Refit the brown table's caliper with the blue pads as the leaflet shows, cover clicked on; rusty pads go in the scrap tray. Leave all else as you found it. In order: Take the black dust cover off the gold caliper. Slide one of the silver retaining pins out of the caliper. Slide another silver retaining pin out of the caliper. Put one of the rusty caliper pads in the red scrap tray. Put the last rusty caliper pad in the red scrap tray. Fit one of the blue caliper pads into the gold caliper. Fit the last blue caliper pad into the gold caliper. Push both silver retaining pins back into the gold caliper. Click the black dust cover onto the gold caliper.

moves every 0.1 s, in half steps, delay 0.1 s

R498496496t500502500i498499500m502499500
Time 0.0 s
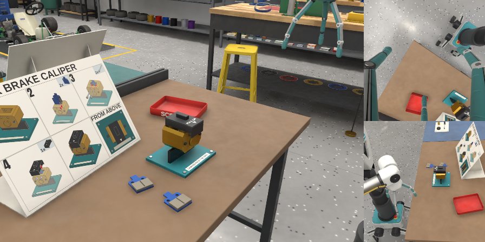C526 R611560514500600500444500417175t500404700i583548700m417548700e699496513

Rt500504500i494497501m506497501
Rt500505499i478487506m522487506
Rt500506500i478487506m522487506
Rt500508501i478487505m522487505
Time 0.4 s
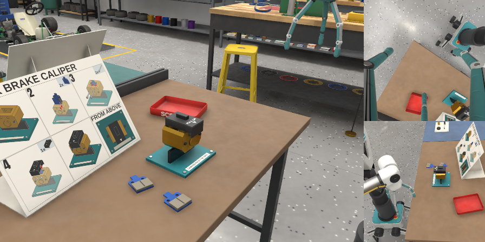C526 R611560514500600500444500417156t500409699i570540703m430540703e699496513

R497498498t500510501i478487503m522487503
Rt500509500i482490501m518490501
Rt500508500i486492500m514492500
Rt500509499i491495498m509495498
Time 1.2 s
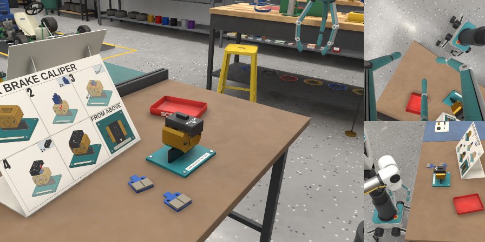C526 R611560514500600500444500417088t500428699i535520705m465520705e699496513

Ri494497497m506497497
Ri494497497m506497497
hold
hold
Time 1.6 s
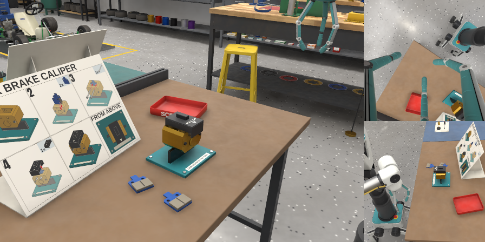C526 R611560514500600500444500417076t500428699i527515700m473515700e699496513

R495494494
hold
R495494494
hold
hold
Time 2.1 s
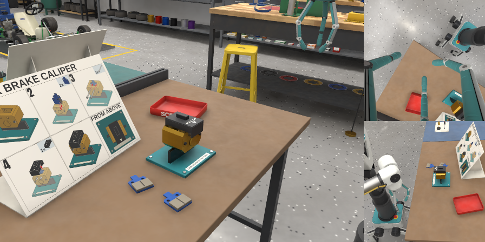C526 R610560514500600500444500417074t500428699i525515700m475515700e698496513

hold
B501502500
B504511500
B510525500
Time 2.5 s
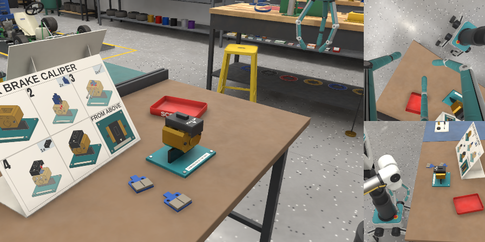C526 R610560514500600500444500417074t500428699i525515700m475515700e698496513

B516539501
R482492484 B520548501
R477490484 B521550501
R481492489e506478492 B519546501
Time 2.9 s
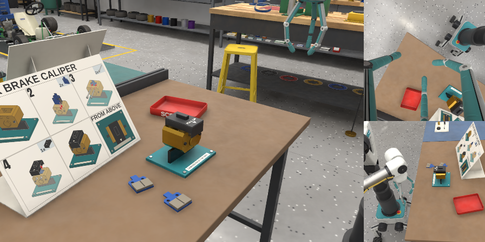C526 R595560504500600500444500417074t500428699i525515700m475515700e684497506

R488496499e510474490 B515536501
R497498508499500502500 B509521501
hold
R513502512e506512499
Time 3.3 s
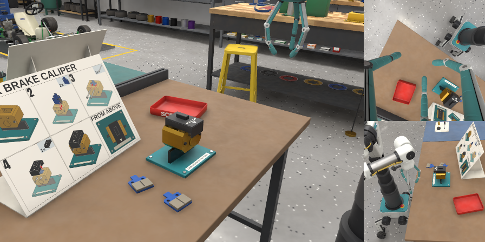C526 R579559493501600500445501417074t500428699i525515700m475515700e670494495

R517504510e502516501
R512502504500500500500
R502498494
R495494486
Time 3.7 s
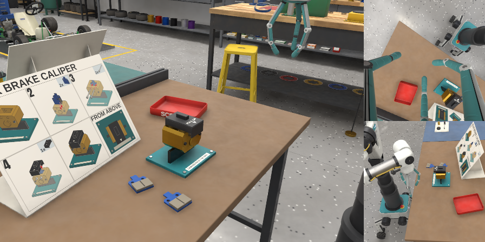C526 R583560497499600499445499417074t500428699i525515700m475515700e671495496

hold
hold
hold
hold
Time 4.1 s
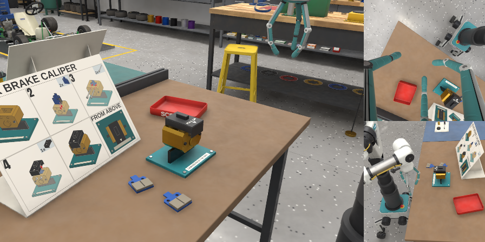C526 R582560495500600500445500417074t500428699i525515700m475515700e670496495

B500500500
Re499522504
Re497548510
Re493556512
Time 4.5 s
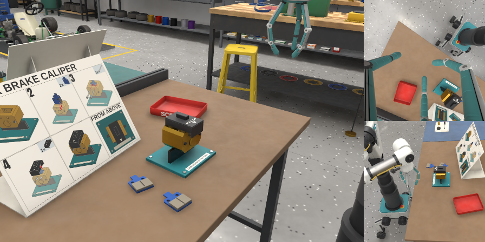C526 R582560495500600500445500417074t500428699i525515700m475515700e670497496

Re492550511
Re497534508
R496496495
Re499508502
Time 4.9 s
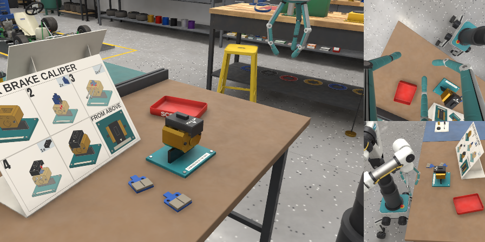C526 R582560495500600500445499417074t500428699i525515700m475515700e669507498

Re502504501
hold
Re504498498
hold
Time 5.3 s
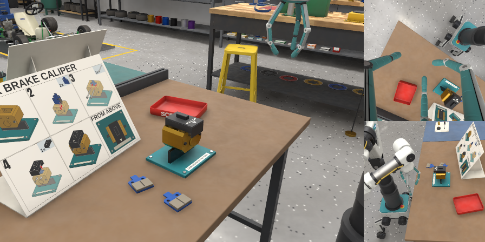C526 R582560495500600500445500417074t500428699i525515700m475515700e667510499

Re508496496
hold
hold
hold
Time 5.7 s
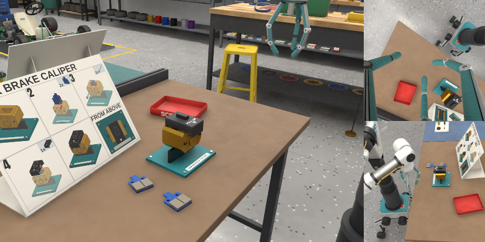C526 R582560495500600500445500417074t500428699i525515700m475515700e667510499

Re511490495
Re512494494
Re510492497
Re508494496
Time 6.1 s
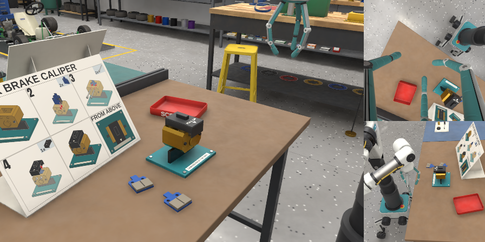C526 R582560495500600500445500417074t500428699i525515700m475515700e667510499

Re508494496
Re510494497
Re510494497
Re510494497
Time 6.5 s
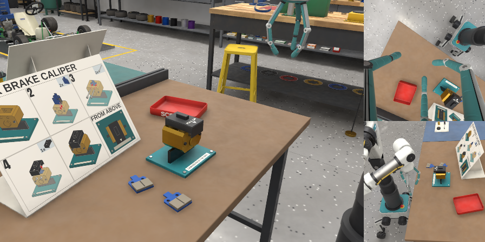C526 R582560495500600500445500417074t500428699i525515700m475515700e667511499

Re508494496
R484500488
R463504476
R428512457500502500500
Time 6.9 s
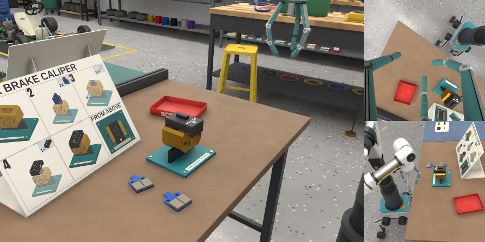C526 R581560495500600500445500417074t500428699i525515700m475515700e666511499

R394518442e381538551
R367524427500504500500e361498551
R352526418
R342526411503504500500
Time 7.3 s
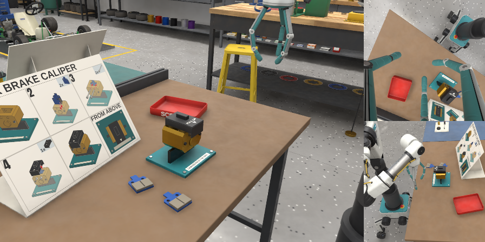C526 R565563486500600499444499417074t500428699i525515700m475515700e649518507

R339530409e325450525
R345530411502504501500
R348526413
R348528413500504503500
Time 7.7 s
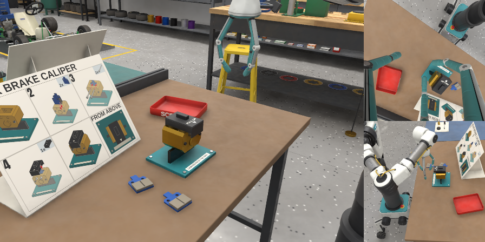C526 R540568472501600500442501419074t500428699i525515700m475515700e620513512

R347534415499504502500
R351542416499504502500e350450462
R359548419500504503500
R381544432
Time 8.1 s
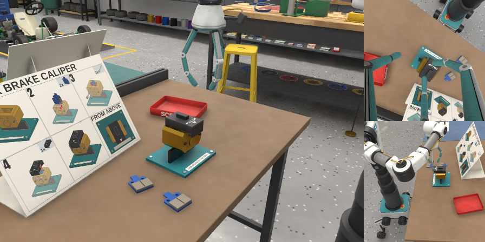C526 R515574459501600500440500420074t500428699i525515700m475515700e591510507

R407540447500504503500
R442528467
R471514482
hold
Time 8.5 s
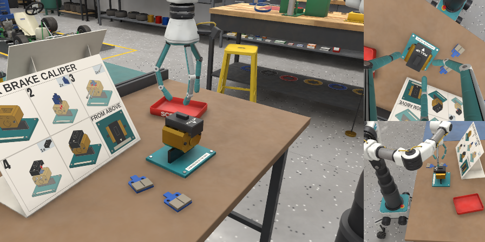C526 R501581451501600500439501421074t500428699i525515700m475515700e574506500

hold
hold
R500498497
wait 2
R502498497
hold
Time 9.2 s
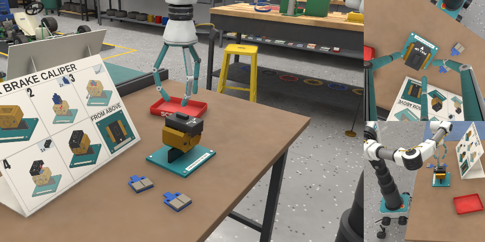C526 R500581450500600500439500421074t500428699i525515700m475515700e574507500

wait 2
R501514498
R501534498
R501556498
R501570498
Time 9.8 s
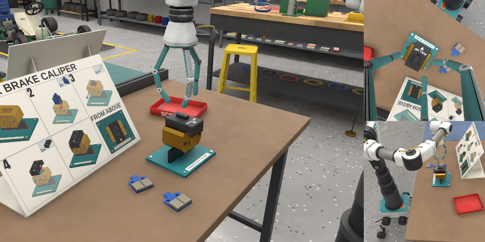C526 R500583450500600500439500421074t500428699i525515700m475515700e574508500

R501572498
R501568496
R500558497
R501548496
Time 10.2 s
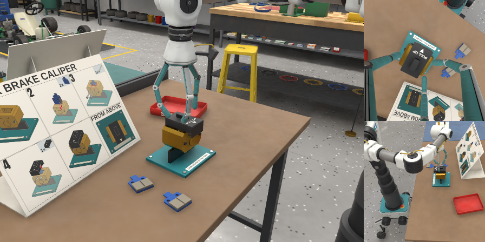C526 R500594451500600500439500421074t500428699i525515700m475515700e573514500

R501532498
hold
hold
hold
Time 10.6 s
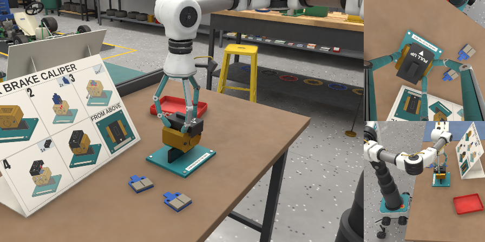C526 R500601450500600500439500421074t500428699i525515700m475515700e573517500

hold
Rt500516501i490494500m510494500
Rt500525501i480488494m520488494
Rt500525500i480488493m520488493
Rt500525498i480489492m519489492
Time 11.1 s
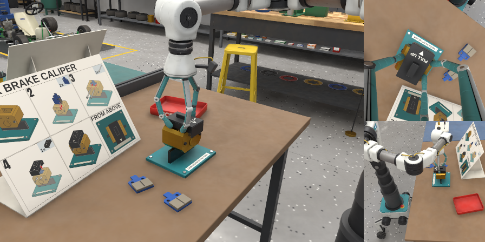C526 R500601451500600500439500421051t500441700i516509699m484509699e573517500

Rt500525498i482487491m518487491
Ri483485491m517485491
Ri488485493m512485493
Ri490486494m509486494
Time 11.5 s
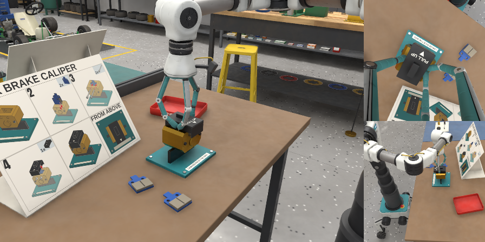C526 R501601451500600500439500421038t500444700i506508695m494508695e573517500

Ri492487494m508487494
Ri492487495m507487495
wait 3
R499494494
R499486494
R499476494
R499458494
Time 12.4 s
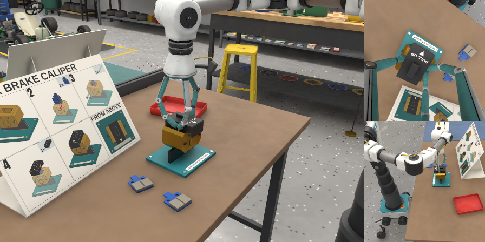C526 R500601451500600500439500421038t500443700i507508695m493507695e573517500

R501448498
R501440498
R501440498
R501454498
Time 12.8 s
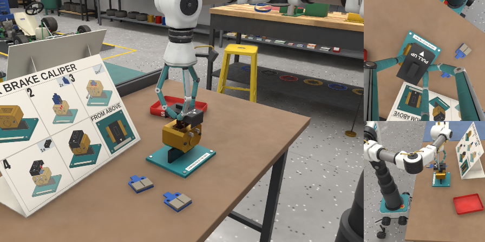C526 R500593450500600500439500421039t500444700i507508695m493508695e573514500

R502474497
hold
hold
hold
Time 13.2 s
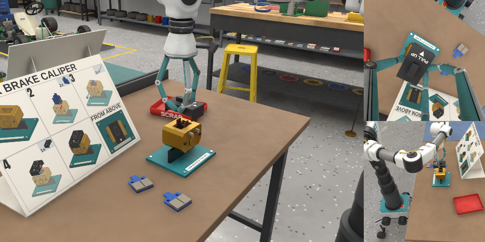C526 R500589450500600500439500421039t500444700i507508695m493508695e574511500

R518496513e528494513
R541496532e551494525
R575496563e592496540
R604498584e628500549
R623498603e653500548
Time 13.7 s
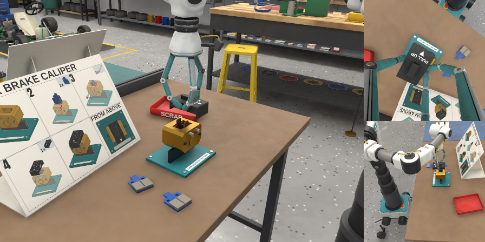C526 R505589455500600500439500421039t500444700i507508695m493508695e580510503

R631506606
R621540599
R603580583
R571622555
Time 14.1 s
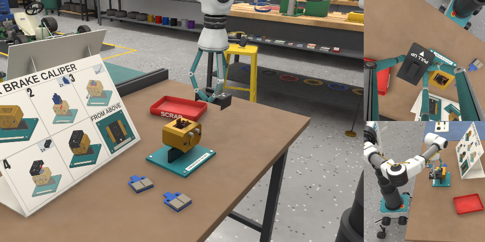C526 R525590472499600500439499421039t500444700i507508695m493508695e605511511

R540646530
R517644510e507552498
R506628502e492544497
R501594498
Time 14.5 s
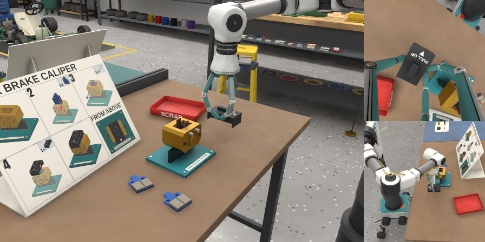C526 R534611480500600499439500421039t500444700i507508695m493508695e614520511

R502566497
R501534498
R502516497
hold
